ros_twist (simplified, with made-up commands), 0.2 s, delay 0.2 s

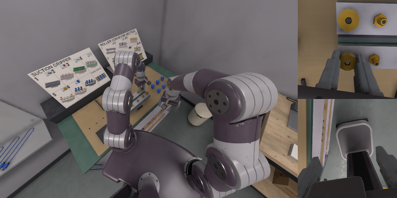R 348 36 1062, 0 0 -100, 0 -100 0, 94. L 495 298 963, -1 0 -100, -86 52 1, 26. Base. Camera 7 29 1631, 51 21 -83, 38 -92 0

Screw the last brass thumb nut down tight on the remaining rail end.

right_twist: {linear: {x: 0.000, y: 0.000, z: 0.000}, angular: {x: 0.00, y: 0.00, z: 0.00}}
right_gripper: {position: 0.094}
left_twist: {linear: {x: 0.001, y: -0.002, z: 0.000}, angular: {x: -0.02, y: -0.01, z: -2.08}}
left_gripper: {position: 0.000}
cmd_vel: {linear: {x: 0.000, y: 0.000}, angular: {z: 0.00}}
